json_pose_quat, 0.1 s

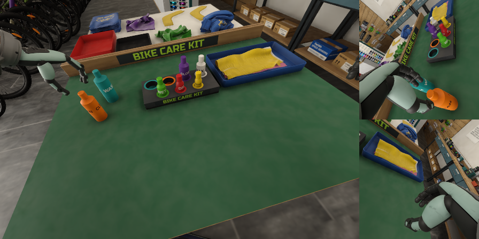R 556 -255 161, 0 0 -100, 99 -12 0, 36, tips 13 15 105, 18 64 106, 3 64 105. L 502 381 141, 0 0 -100, -95 31 0, 42, tips 12 -12 105, 18 -66 105, 3 -66 105. Base. Camera 273 21 356, 58 20 -79, 21 -97 -9
{"right": {"position": [0.556, -0.255, 0.161], "rotation": [0.003, -0.749, -0.663, 0.001], "gripper": 0.036, "thumb": [0.013, 0.015, 0.105], "index": [0.018, 0.064, 0.106], "middle": [0.003, 0.064, 0.105]}, "left": {"position": [0.502, 0.381, 0.141], "rotation": [0.002, 0.587, -0.809, 0.000], "gripper": 0.042, "thumb": [0.012, -0.012, 0.105], "index": [0.018, -0.066, 0.105], "middle": [0.003, -0.066, 0.105]}, "base": [0.000, 0.000, 0.000]}

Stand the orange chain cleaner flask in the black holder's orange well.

{"right": {"position": [0.556, -0.255, 0.162], "gripper": 0.037, "index": [0.018, 0.063, 0.106], "middle": [0.003, 0.063, 0.105]}, "left": {"position": [0.502, 0.381, 0.139], "rotation": [0.002, 0.588, -0.809, 0.001], "thumb": [0.012, -0.013, 0.105]}}
